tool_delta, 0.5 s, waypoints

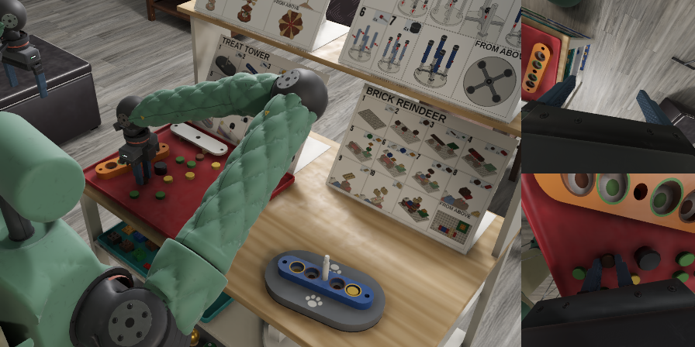R -318 962 1238, 0 100 -1, 49 0 87, 25. L -640 763 1384, 0 100 0, -86 0 52, 110. Camera 989, 1 61 79, 100 -1 0

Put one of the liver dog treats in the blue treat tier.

R349474445500500500494 L500500500500500500500
